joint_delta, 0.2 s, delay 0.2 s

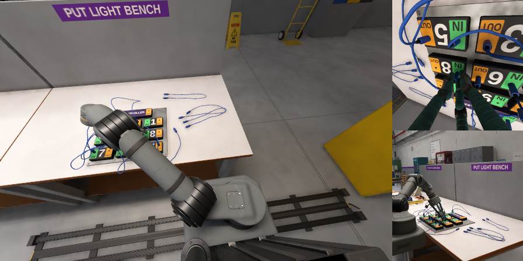R joints -84 39 55 66 -51 75 -6, 501 398 55, 32 -32 -89, -63 64 -45, 16. Torso joints 699. Base. Head -8 55. Camera 10 158 714, 57 -8 -82, -14 -99 0

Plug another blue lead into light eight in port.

R501503512502506487506490 B500500500 E499500
